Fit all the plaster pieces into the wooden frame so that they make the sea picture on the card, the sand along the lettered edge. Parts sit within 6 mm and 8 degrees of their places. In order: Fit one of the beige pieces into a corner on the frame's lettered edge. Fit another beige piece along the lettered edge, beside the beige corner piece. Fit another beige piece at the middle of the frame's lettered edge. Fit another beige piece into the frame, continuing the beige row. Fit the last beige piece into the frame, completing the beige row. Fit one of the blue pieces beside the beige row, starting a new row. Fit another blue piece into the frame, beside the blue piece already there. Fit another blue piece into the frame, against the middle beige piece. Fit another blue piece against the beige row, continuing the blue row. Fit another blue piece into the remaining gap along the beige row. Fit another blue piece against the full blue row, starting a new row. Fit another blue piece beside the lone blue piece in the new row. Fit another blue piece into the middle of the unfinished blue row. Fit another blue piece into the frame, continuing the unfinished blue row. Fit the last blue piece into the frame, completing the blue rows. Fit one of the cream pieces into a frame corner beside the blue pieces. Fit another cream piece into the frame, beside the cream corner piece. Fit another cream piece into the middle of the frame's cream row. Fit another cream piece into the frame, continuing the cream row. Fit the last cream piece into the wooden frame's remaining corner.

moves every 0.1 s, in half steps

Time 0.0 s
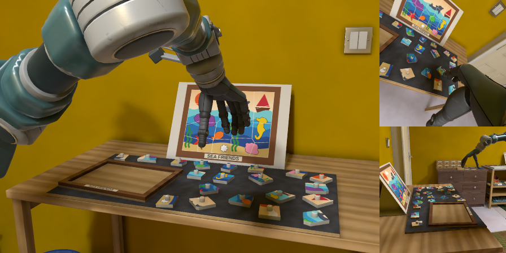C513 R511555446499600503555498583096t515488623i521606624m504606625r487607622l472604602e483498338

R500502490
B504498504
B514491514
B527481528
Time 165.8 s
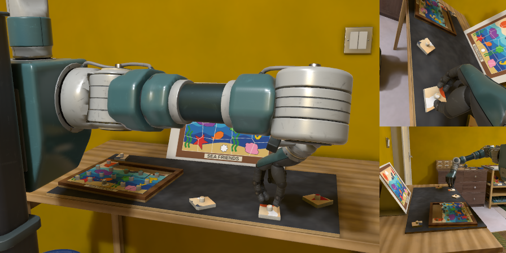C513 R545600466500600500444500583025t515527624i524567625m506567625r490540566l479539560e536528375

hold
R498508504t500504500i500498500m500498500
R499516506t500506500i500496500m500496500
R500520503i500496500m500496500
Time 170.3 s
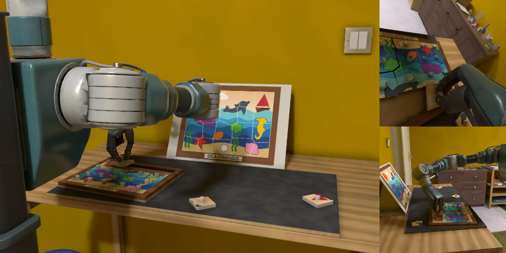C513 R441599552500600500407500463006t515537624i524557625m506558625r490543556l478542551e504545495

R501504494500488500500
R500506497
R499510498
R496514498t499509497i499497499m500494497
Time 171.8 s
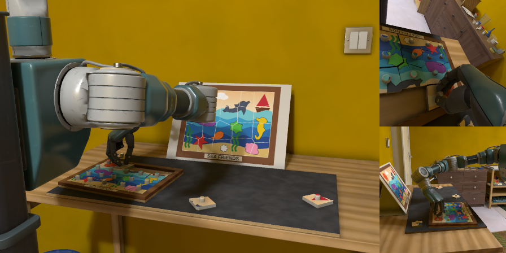C513 R441602551500600500409500459010t515535624i524559625m506560625r490543556l478542551e502547496

Rt500498500i500503500m500502500
R498496497t500494500i500506500m500506500r500499501l501500501
R501482494t500492500i500507500m500507500r500499502l500500503e504484502
R507468489500504500500t500494500m500505500r500498506l501498505
R531464465499512498500r500499504l500499503
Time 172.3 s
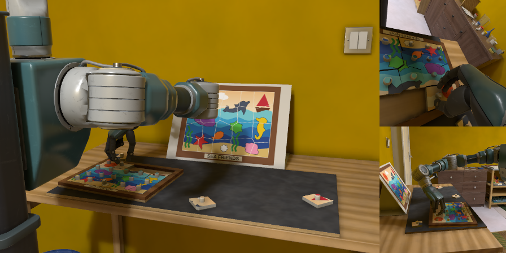C513 R442599550500600500409500460023t515528624i524566625m506567625r490542559l478541554e504544495

R556470435499522498500r500497504l501498504
R576482416500530500500r500498503l501499503
R585492407501534502500r500499503e616494395
R585500404500534500500e604490387
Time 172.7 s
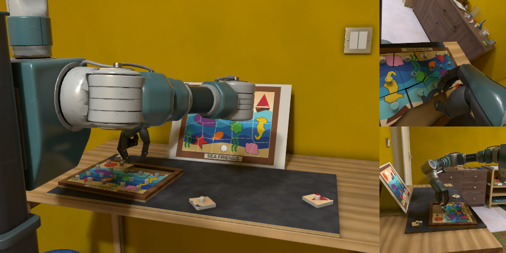C513 R457595534500600500402500479025t515527624i524567625m506567625r490539563l479539558e527542478

R584500403498534501500r500501502l500500501e592488375
R584500403498534501500
R585498404499534498500
R585498404499534498500
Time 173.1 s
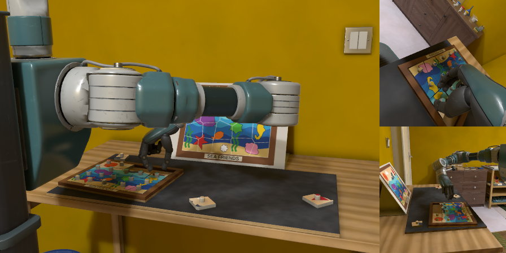C513 R475595514500600500400500504025t515527624i524567625m506567625r490540565l478539559e544540450

R585498404498534501500r500500501
R585498404498534501500
R583500406499534498500
R575504415499530498500
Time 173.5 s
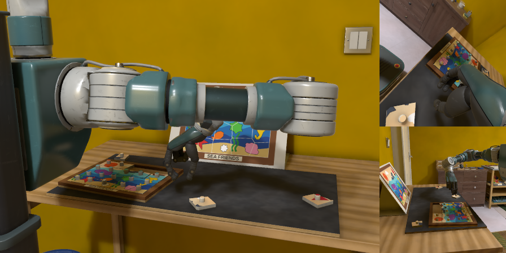C513 R494595494500600500404500529025t515527624i524567625m506567625r490540566l478539559e549536416

R565510425499526498500
R547520447499518498500
R528524468498512501500
R512516486
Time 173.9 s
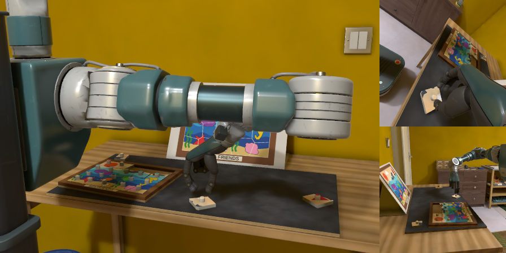C513 R504598482500600500409500542025t515527624i524567625m506567625r490540566l478539559e547533398

R502506496
hold
hold
R497510500t500503500i500498500m500497500
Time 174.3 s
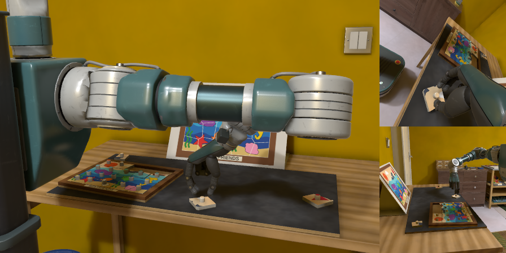C513 R505599481500600500410500543025t515527624i524567625m506567625r490540566l478539559e546532398

R496520501t500505500i500496500m500495500
R496522501t500505500m500495500
R497518500t500505500i500496500m500495500
R497510500502500499500t500505500i500496500m500495500
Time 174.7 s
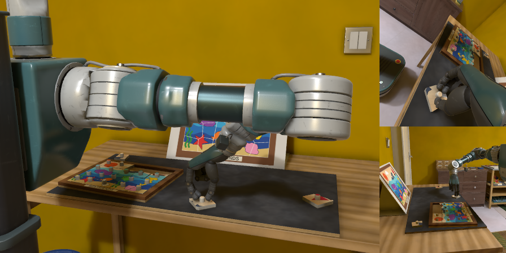C513 R505603482500600499410500543016t515532624i524563625m506562625r490540566l478539559e547533399

Rt500504500i500496500m500495500
R497498500t500505500i500496500m500495500
Rt500501500i500495500m500499500
Rm500500499
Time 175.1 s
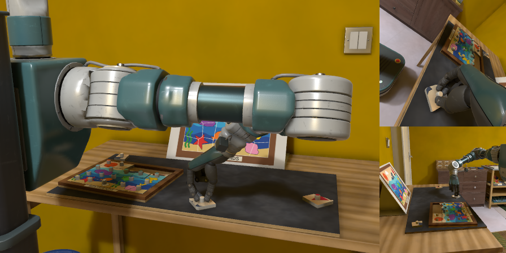C513 R505604482500600500410500543008t515535625i524558625m506558626r490540566l478539559e547533399

Rt500503499i499500500m500498499
Rt500508497i499499499m500495498r500500499
Rt501512497i499498499m500494498r500500497l501500497
R499496498t500510497i499496499
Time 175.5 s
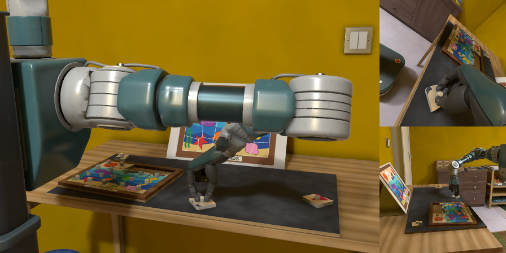C513 R505604482500600500410500543007t516536624i524558625m507557626r490540565l478539559e547533399

R497490500r500500497
R492472506500498500500r500500497l501501498
R482456519500494500500m499494498l501501498
R459454545500484500500i499496498r500500497l500500498
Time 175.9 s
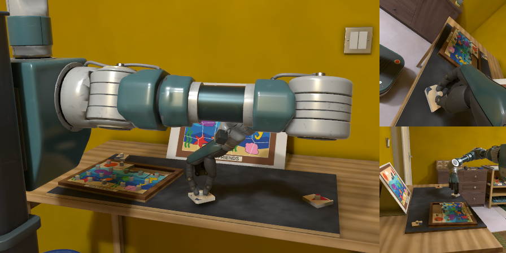C513 R504599483500600500409500542006t515536625i524558626m507558626r490540561l479540555e547533400

R439464571499474498500r500500497l500500498e518516606
R426480590499470498500e511518639
R419492598500468500500t501510497r500501498l500501498e498516652
R416500597500466500500t501511497i499496499r500501498l500501498e484516653
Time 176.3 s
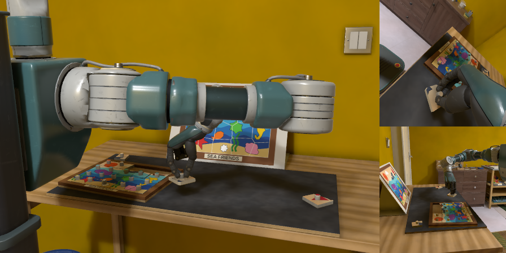C513 R489594501500600499402501522006t515536625i524557625m506557626r490540559l479540553e549537428

R416498597500466500500t501512496i499495498m500494497
R418500596500466500500m500493497r500501499l500501499
R418500596503464500500i499494498l500501499
R418500596503466500500r499501499e428510631
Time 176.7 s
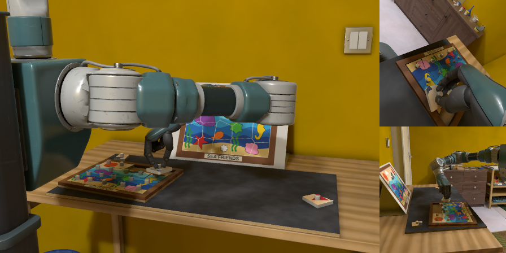C513 R472594522500600499400500496006t515537624i524557625m506557626r490541557l478541551e540541460

R418500596500466500500r499501499e416506623
R424504588500470500500e409508611
R435510575503474500500e416512584
R456518550503482500500r500502499e437514555
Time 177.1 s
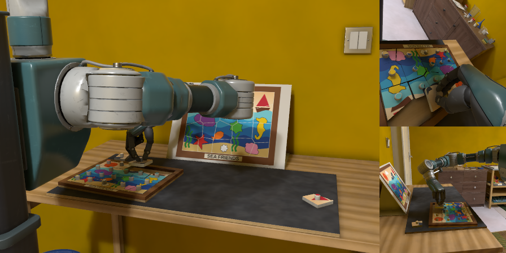C513 R457595541500600499404500474006t515537624i524557625m506557626r490542556l478542551e521542483

R474524528502488499500e456512535
R489518512
R494506502
hold
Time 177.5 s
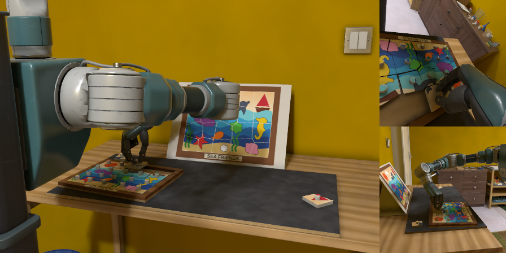C513 R454599545500600499405500469006t515537624i524557625m506557626r490543556l478542551e516544488

hold
R498500497501504502500
R498500497501506502500
R498504497
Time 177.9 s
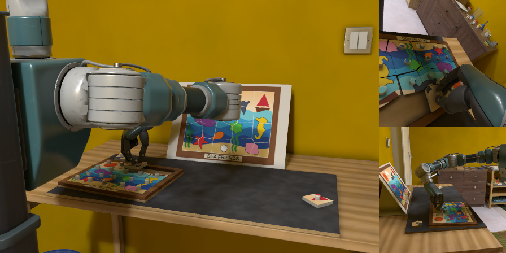C513 R454599545500600500404500471006t515537624i524557625m506557626r490543556l478542551e517544487

R498506497
R496510498
R497512500
R497514500
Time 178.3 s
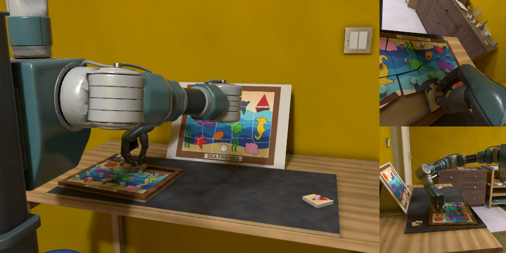C513 R453601545500600500404500471006t515537624i524557625m506557626r490543556l478542551e516545487

R498510497
R498504497
hold
hold
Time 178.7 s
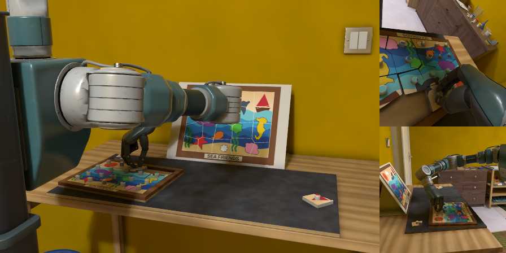C513 R453602545500600500404500471006t515536624i524557625m506557626r490543556l478542551e516546487

Rt500506498i500498499m500497498
R497498500t500499500i500499500m500499500
Ri500501500m500501500
Rt500499500i500502500m500502500
R499498498t500499500i500503500m500503500
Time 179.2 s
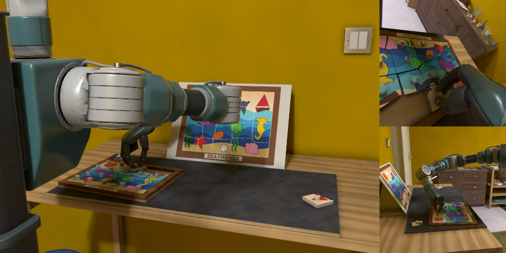C513 R453602545500600500404500471010t515534625i524559625m507559626r490543556l478542551e516546487

R499496498t500498500i500503500m500503500
R497486500t500492500i500508500m500509500r500498504l500499503
R494474505499504498500i500506500m500507499
R484466525499514498500r500498507l501498506
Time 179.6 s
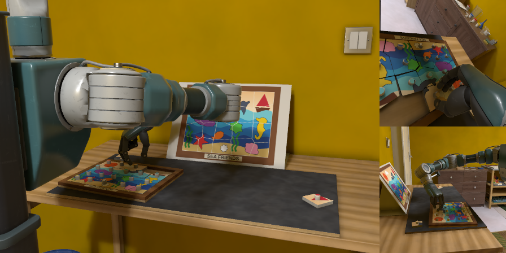C513 R453599546500600499404500473024t515527625i524566625m507566625r490541559l478541553e516545487

R471468551500526500500t500498500m500501500r500500504l500499503
R462480574502536499500r500500504l500500503e457484532
R454492587502542499500r500500502l500500502e443488538
R451498590502546499500r500500502e436494538
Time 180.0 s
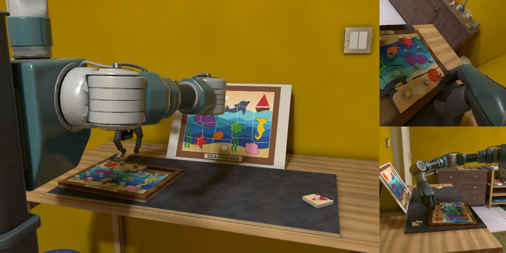C513 R445595562500600499400500500025t515526625i524566625m507567626r490541564l478540558e507542493

R453502586502546499500r500500502e433498535
R460506578503540500500l501500501e436502528
R465512566503532500500r500499501e436506525
R475518546502524499500r500499501e448510518
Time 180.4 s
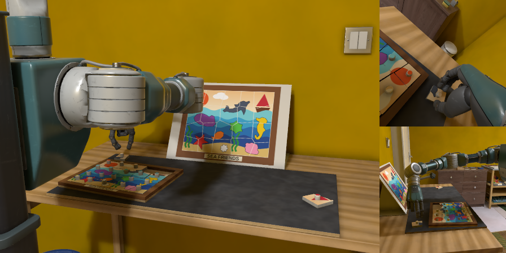C513 R438596577500600499403500525025t515526625i524566625m507567626r490541565l479540559e494541500

R484522525502516499500l500499501e467510511
R493516511
hold
hold
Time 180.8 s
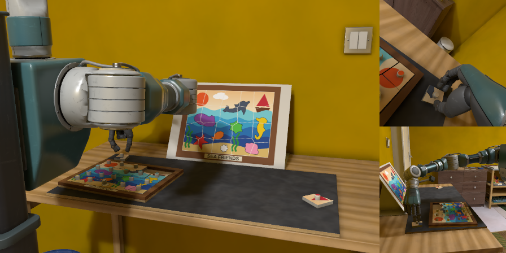C513 R436600581500600499405500531025t515526625i524566625m507567626r490540566l478539560e490543501

hold
hold
R498508497t500504500i500498500m500497500
R496518495t500506500i500495500m500494500
R498520497t500506500
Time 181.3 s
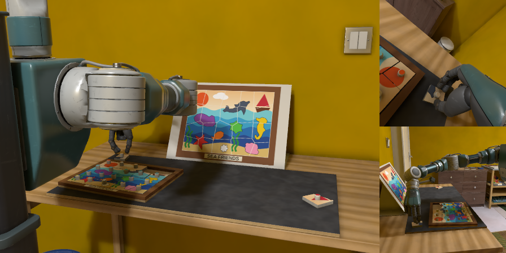C513 R436602580500600500405500531020t515529625i524564625m507564626r490540566l478539560e490544501

R499514498t500506500i500495500m500494500
Rt500506500i500495500m500494500
R498502497t500505500i500495500m500494500
Rt500506499i500495500m500494499
